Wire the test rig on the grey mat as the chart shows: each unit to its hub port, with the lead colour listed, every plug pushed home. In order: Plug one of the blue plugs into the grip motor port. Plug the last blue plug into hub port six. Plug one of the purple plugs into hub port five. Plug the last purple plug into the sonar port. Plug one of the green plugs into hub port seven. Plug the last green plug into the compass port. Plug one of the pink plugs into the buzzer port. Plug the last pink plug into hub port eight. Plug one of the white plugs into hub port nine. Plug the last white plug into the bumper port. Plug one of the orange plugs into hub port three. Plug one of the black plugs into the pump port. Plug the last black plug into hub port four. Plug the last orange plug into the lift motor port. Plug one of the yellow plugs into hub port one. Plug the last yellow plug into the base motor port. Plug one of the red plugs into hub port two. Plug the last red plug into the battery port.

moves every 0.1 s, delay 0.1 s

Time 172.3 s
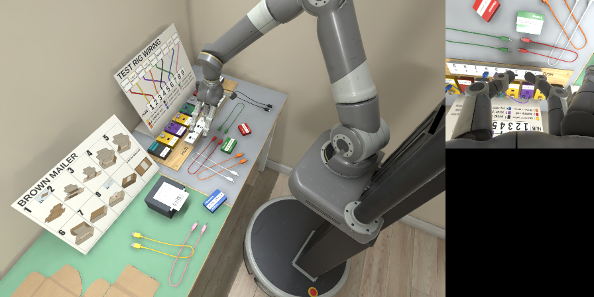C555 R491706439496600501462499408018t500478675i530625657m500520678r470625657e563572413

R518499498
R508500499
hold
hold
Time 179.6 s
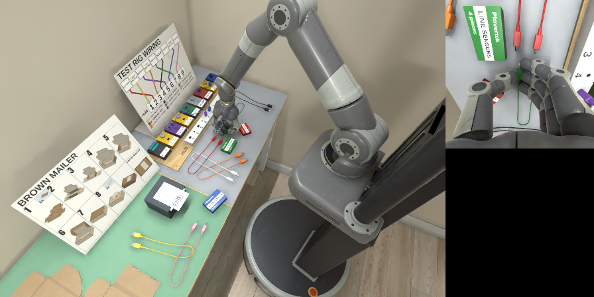C555 R506740446500600499413501549008t500482676i530509677m500513679r470508677e546585416

R500463501500493500500
R500454503500490500500m500494498
R500450504500488500500
R499449504499487500500
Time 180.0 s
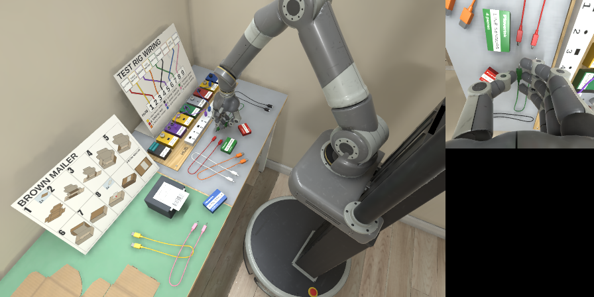C555 R506722447499600501408499538008t500482676i530509677m500514679r470508677e556573409

R499448504499487499500
R499448504500487499500
R499448503500486500500
R500448504500486500500
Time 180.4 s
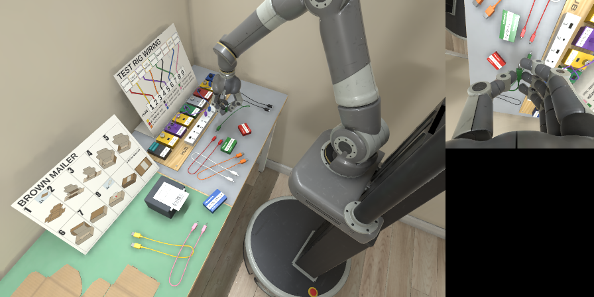C555 R506699448499600501402499519008t500482676i530509677m500514679r470508677e567564402

R500448504499487500500
R499448505499487499500
R501448506500486499500
R502448507500485500500
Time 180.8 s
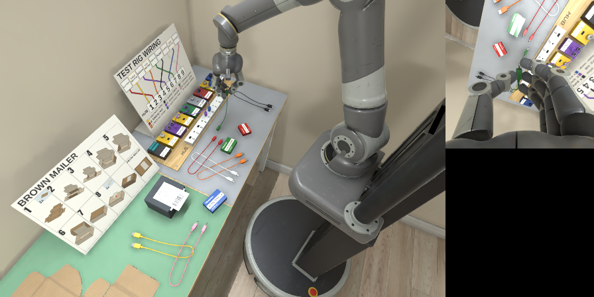C555 R506676450499600501400499498008t500482676i530509677m500514679r470508677e575558394

R505448508499483500500
R507449510499482499500
R507450510500482499500
R508450511500482499500
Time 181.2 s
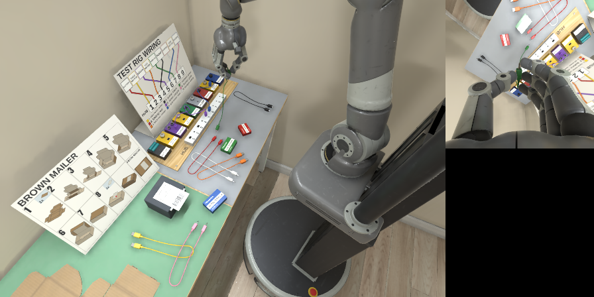C555 R508653454499600501404499472008t500482676i530509677m500514679r470508677e580555390

R509450511500481499500
R511451513500481499500
R517457517499481499500t500503499m500493497
R528467522499482499500
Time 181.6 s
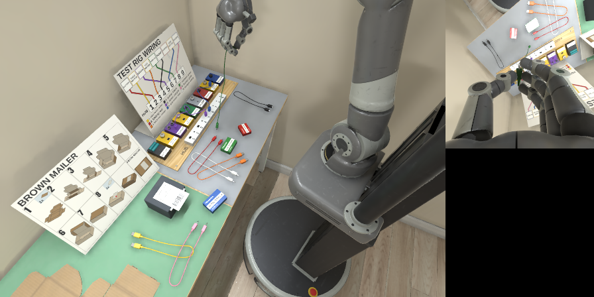C555 R513631459499600501416500445008t500482676i530509677m500514679r470508677e583554389

R537480526500483500500
R542493528500485500500
R544501527500487499500
R544504528500488499500
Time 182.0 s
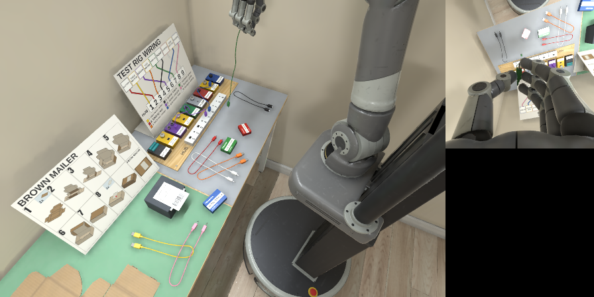C555 R529624471499600500432499426008t500482676i530509677m500513679r470508677e587554390

R545503528500488500500
R545503527500488500500
R545503527501488499500
R544504527501488499500
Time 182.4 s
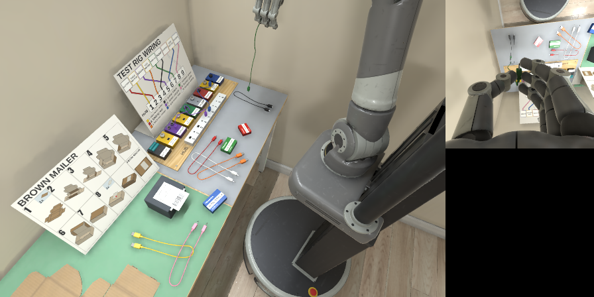C555 R549625483499600500447499415008t500482676i530509677m500513679r470508677e591555394

R536503523500490500500
R524502515500493500500
R515501509500495499500
R512500507501497499500
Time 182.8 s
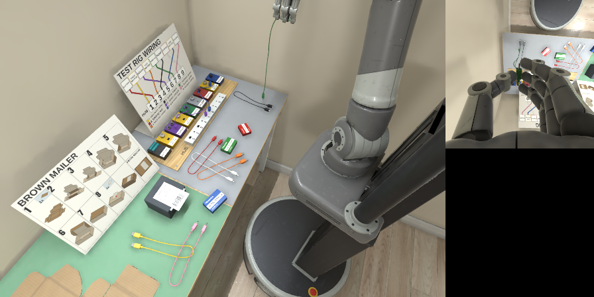C555 R563627492499600500460499408008t500482676i530509677m500513679r470508677e593556398

R512500507501497500500e509502505
R513502508500497500500e516503509
R514502508500497500500e521504511
R513502508500496500500e525506512
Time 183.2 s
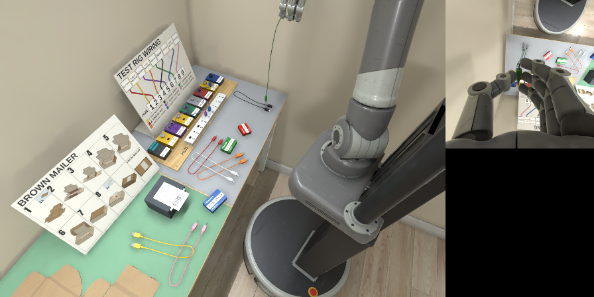C555 R568627496499600500464500407008t500482676i530509677m500513679r470508677e599557402

R514501509500496500500e529508514
R512500508500497500500e524507511
Re511503505
R500500500
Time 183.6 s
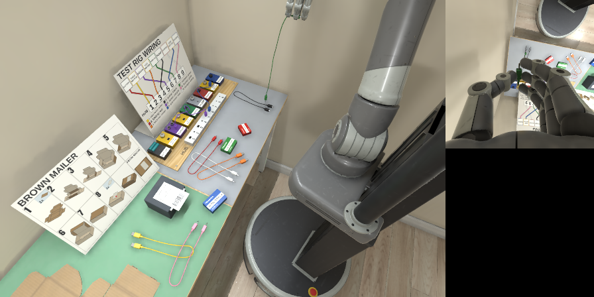C555 R574628499499600500469500405008t500482676i530509677m500513679r470508677e609560406

hold
hold
hold
hold
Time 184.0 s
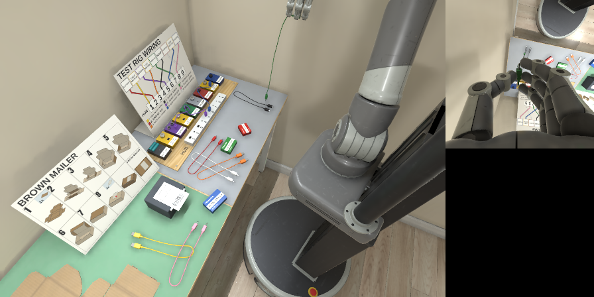C555 R574628499499600500469500405008t500482676i530509677m500513679r470508677e609560406

R499499499
hold
hold
hold
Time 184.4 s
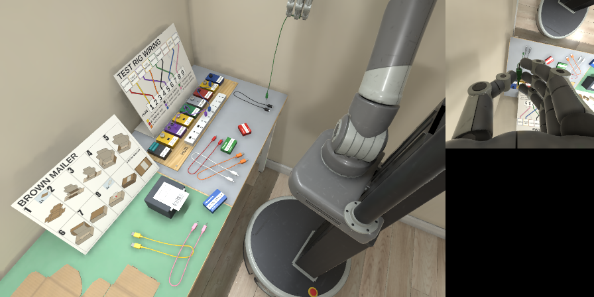C555 R574627499499600500469500405008t500482676i530509677m500513679r470508677e608560406

hold
hold
hold
hold
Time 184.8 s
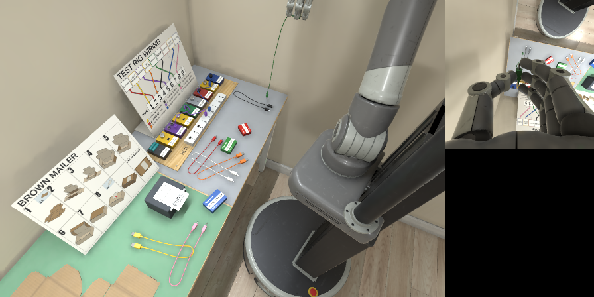C555 R574627499499600500469500405008t500482676i530509677m500513679r470508677e608560406

hold
hold
hold
hold
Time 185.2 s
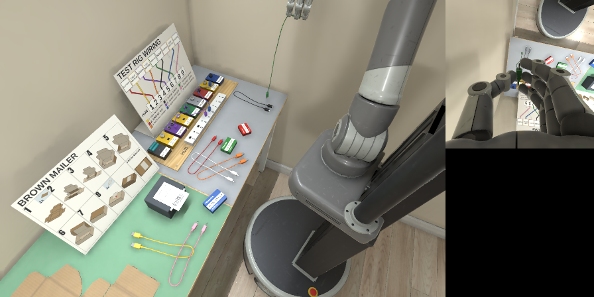C555 R574627499499600500469500405008t500482676i530509677m500513679r470508677e608560406

hold
hold
hold
hold
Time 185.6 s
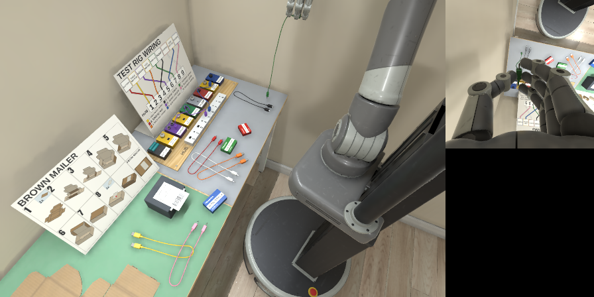C555 R574627499499600500469500405008t500482676i530509677m500513679r470508677e608560406

hold
hold
hold
hold
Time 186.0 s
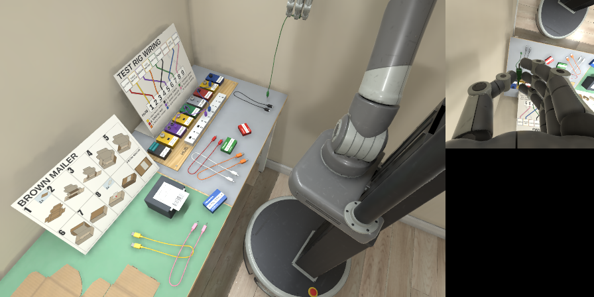C555 R574627499499600500469500405008t500482676i530509677m500513679r470508677e608560406

hold
hold
hold
hold
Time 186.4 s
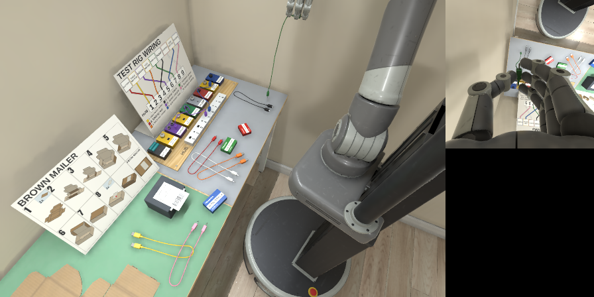C555 R574627499499600500469500405008t500482676i530509677m500513679r470508677e608560406

hold
hold
hold
hold
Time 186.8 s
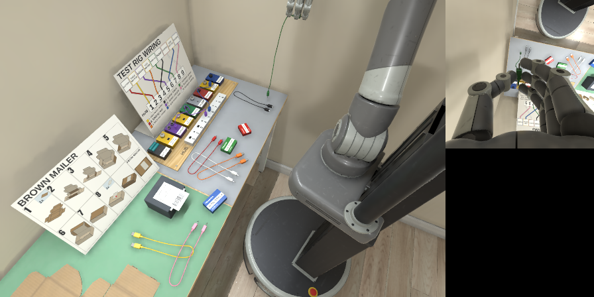C555 R574627499499600500469500405008t500482676i530509677m500513679r470508677e608560406

hold
hold
hold
hold
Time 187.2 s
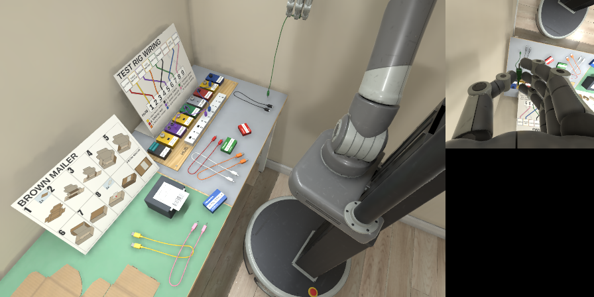C555 R574627499499600500469500405008t500482676i530509677m500513679r470508677e608560406

hold
hold
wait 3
R506505500500504500500
R510511501500508500500
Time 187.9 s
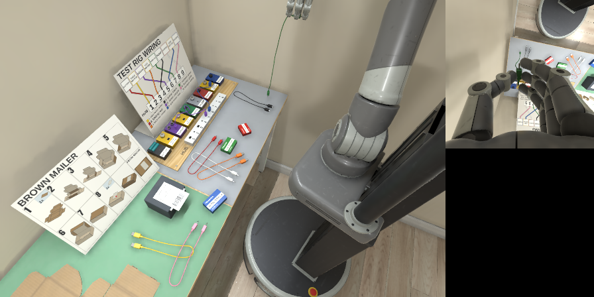C555 R574628499499600500468500405008t500482676i530509677m500513679r470508677e609560406

R507515501500509500500
R500518502500506500500
R490522502
R482524502500498500500
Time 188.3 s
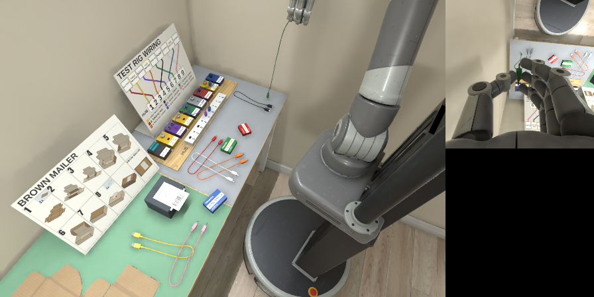C555 R576635500500600500458500409008t500482676i530509677m500513679r470508677e609561407

R479525501500497500500
R480525501501497500500
R480526501501496500500
R480528500500496500500
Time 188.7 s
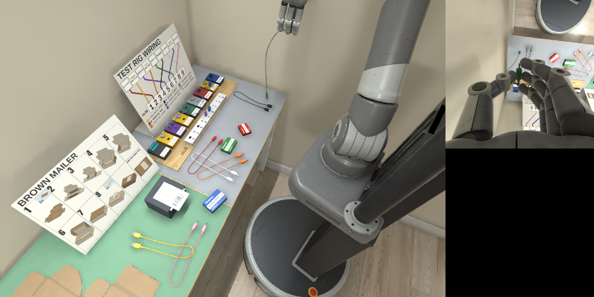C555 R567646500500600500463500407008t500482676i530509677m500513679r470508677e607563412

R479532499500495500500
R479536495501494500500
R481540490501492500500e501507509
R483544486501491501500
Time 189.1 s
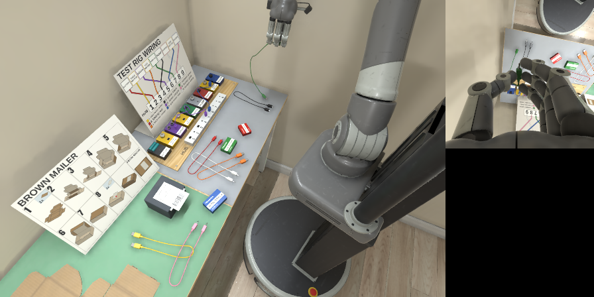C555 R557662499500600500471500404008t500482676i530509677m500513679r470508677e606567418

R484547485500490501500
R484547483500489500500
R484548482501489500500
R486547481501489500500
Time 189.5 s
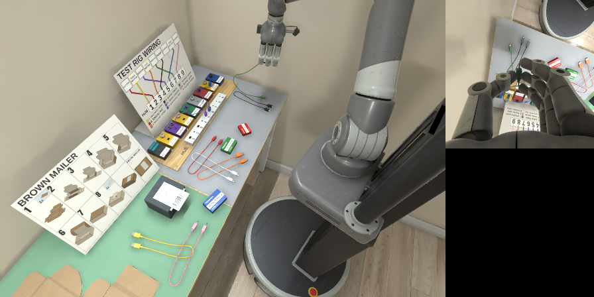C555 R550683492500600500486500401008t500482676i530509677m500513679r470508677e605571423

R491546479500489501500
R495546477500489501500
R499544474500488500500
R500543473500488500500e501510511
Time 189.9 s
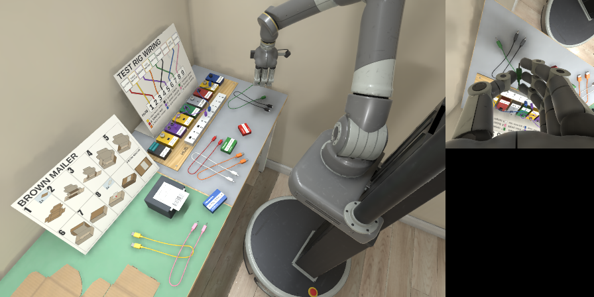C555 R547704482500600500504500400008t500482676i530509677m500513679r470508677e604575428

R501543474501489500500e500512513
R502542477501491500500e495513513
R501541483500494501500e492516515
R500539491500496500500e490519516
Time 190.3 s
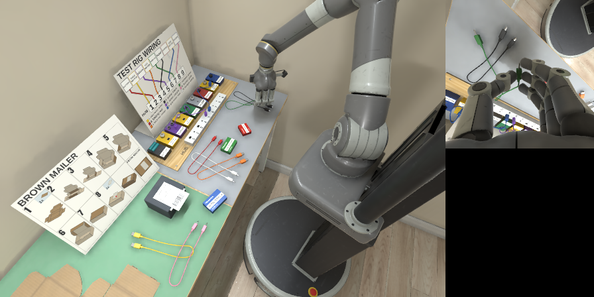C555 R547723471500600500519500402008t500482676i530509677m500513679r470508677e602582435

R500533497500498500500e490518515
R500527499e492515513
R500520500
R500514500
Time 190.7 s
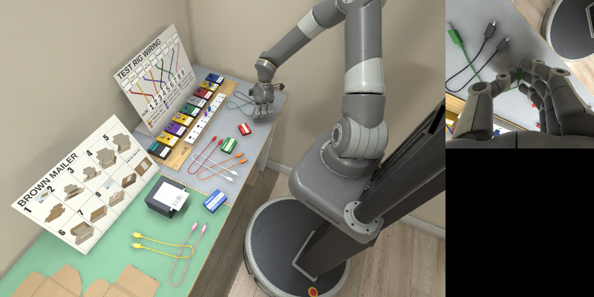C555 R547737469500600500522500402008t500482676i530509677m500513679r470508677e598589441

R501507500
hold
hold
hold
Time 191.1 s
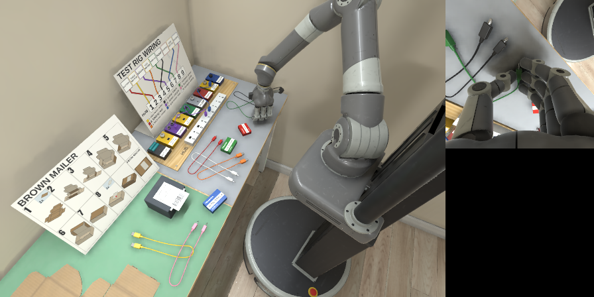C555 R547740470500600500522500402007t500482676i530509677m500513678r470508677e597590442

R500500500
hold
hold
hold
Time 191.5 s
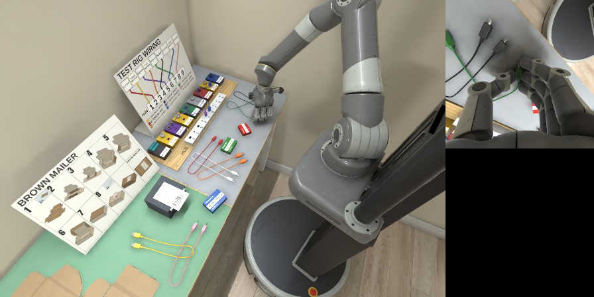C555 R547740470500600500522500402008t500482676i530509677m500513678r470508677e597590441

hold
Rt500501500m500497499
Rt500499500m500501500
Rt500498500i500502500m500502500r500502500
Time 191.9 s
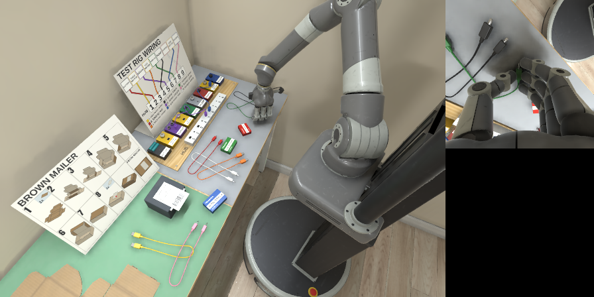C555 R547740470500600500522500402008t500481676i530509677m500513678r470508677e597590441

Rt500497500i500504500m500503500r500504500
Rt500496500i500505500m500504500r500505500
Rt500494500i500509501m500506500r500509501
Rt500494500r500508501
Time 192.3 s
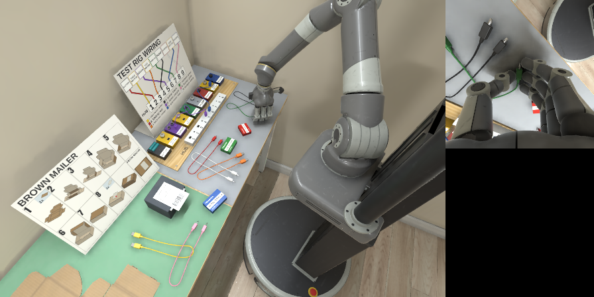C555 R547740470500600500522500402015t500479676i530513677m500516678r470513677e597590441

Rt500495500i500506501r500506501
Rt500496500i500503500
Rt500499500
Rt500504500r500501500
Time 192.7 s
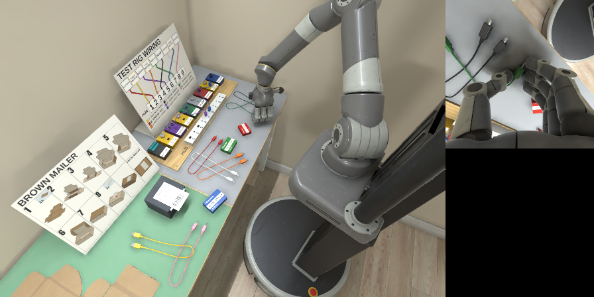C555 R547740470500600500522500402024t500473676i530520678m500520678r470519678e597590441

Rt500502500
Rt500504498i500498499m500498499r500499499
Rt500504498r500498499
hold
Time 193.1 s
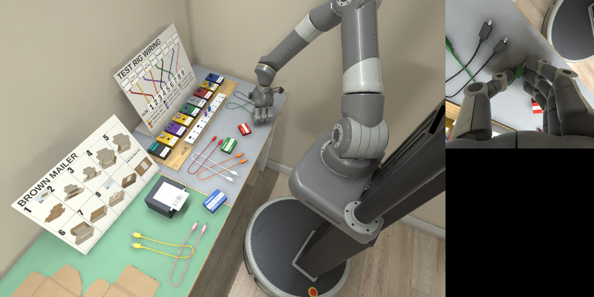C555 R547740470500600500522500402020t500476675i530520678m500519678r470519677e597590442

Rt500502500
Rt500499502i500502501m500502501r500502501
Rt500499501i500500501m500500501r500501500
Rt500502500i500498500m500498500r500499500
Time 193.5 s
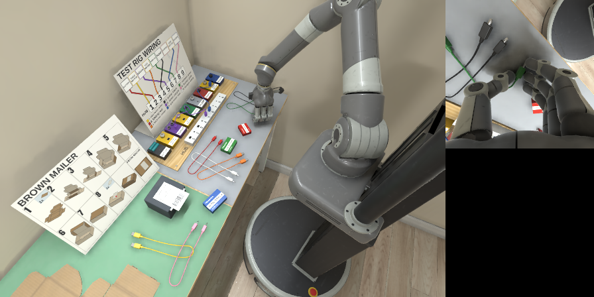C555 R547740470500600500522500402018t500477675i530519678m500519678r470519678e597590442

Rt500504500i500495500m500495500r500496500
Ri500495500m500495500
Rt500504501i500495500m500495500r500496501
Rt500501501i500499500m500495500r500496501
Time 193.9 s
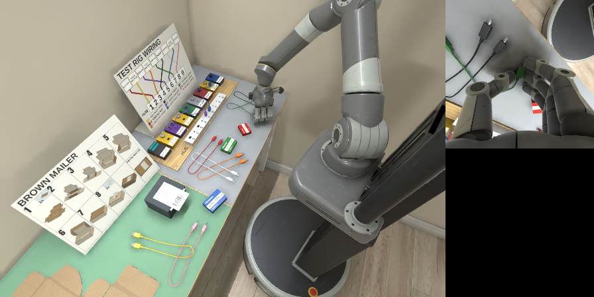C555 R547740470500600500522500402012t500480675i530516678m500515678r470516678e597590441

Rt500499500i500501500m500500499r500495500
Rr500494500
Rr500494500
Rt500502500i500499500m500499500r500500499
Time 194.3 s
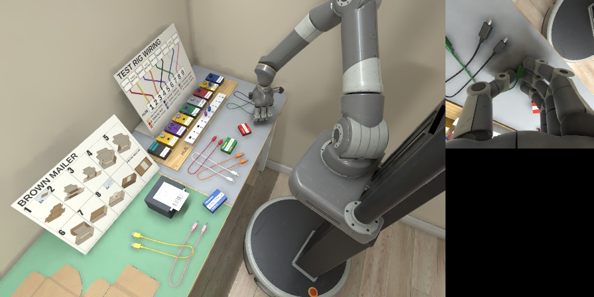C555 R547740470500600500522500402012t500480676i530516678m500515678r470510678e597590441

Rt500505499i500497499m500497500r500500499
R503500500500504500500t500506498r500500499
R510499499500513500500m500496499
R517498499500519500500t500503499
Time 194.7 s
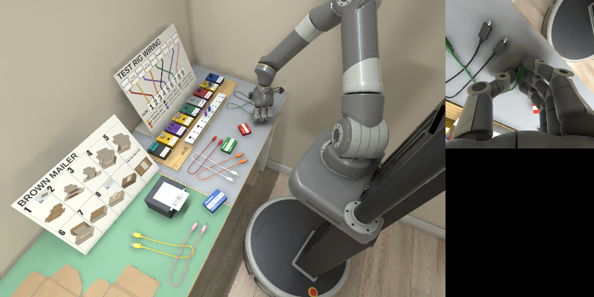C555 R548740470500600500516500401010t500482675i530513677m500515678r470509677e598589441

R518499499500520500500t500503499i500499500m500495498
R517500499500520500500
R515501499500519500500
R513502499500514500500
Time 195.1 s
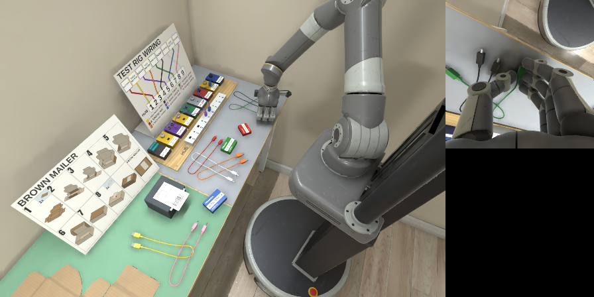C555 R556739469500600500485500401009t500482675i530513677m500515678r470509677e599586439

R507501499500507500500
hold
hold
Rt500501500m500497499
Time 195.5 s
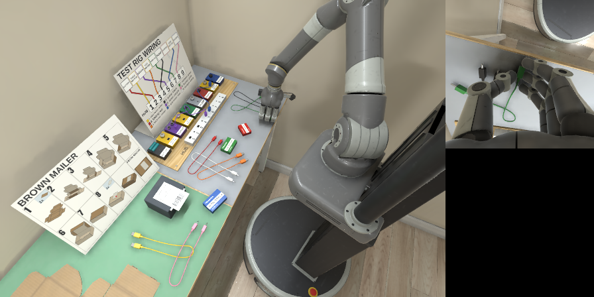C555 R558740469500600501476500403009t500482675i530512677m500515678r470509677e600586438

Rm500499500
Rt500499500i500501500m500501500r500501500
Rt500498500i500503500m500503500r500503500
Rt500496500i500505500m500504500r500505500
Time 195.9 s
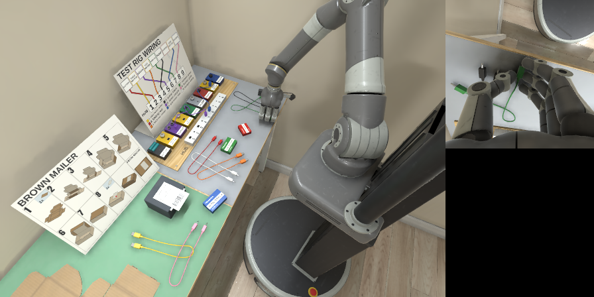C555 R558740469500600500476500403011t500481676i530513677m500516678r470510677e599586438

Rt500496500m500504500
Rt500496500i500503500m500504500r500503500
hold
Rt500499500
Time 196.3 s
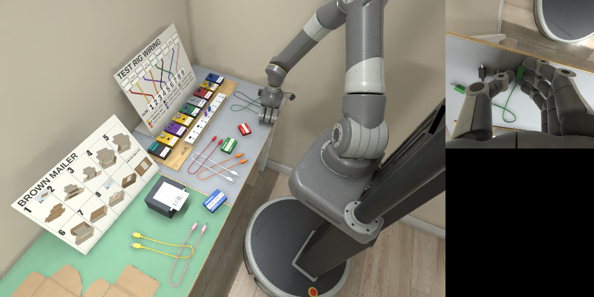C555 R558740469500600500476500403019t500477676i530517677m500520678r470514677e599586438

hold
hold
R500489500
R500477500
R500468500t500501500i500502500r500505500
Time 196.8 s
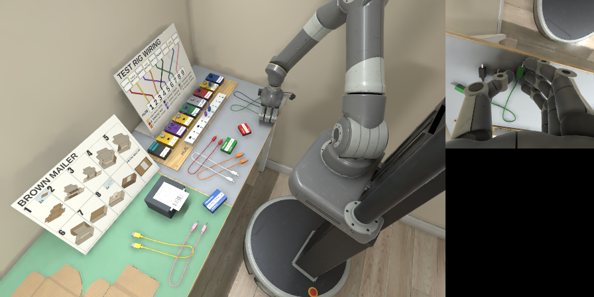C555 R558736469500600501476501403021t500477676i530518677m500521678r470514677e601583436

R500466500499500500500r500506501
R500470500i500502501
R500477500
R500488500
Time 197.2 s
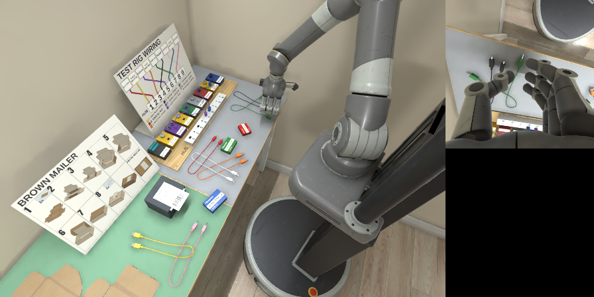C555 R558723469500600500476500403020t500477676i530520678m500521678r470520678e605575428

R500497500
hold
hold
Rt500499500i500501500r500501500
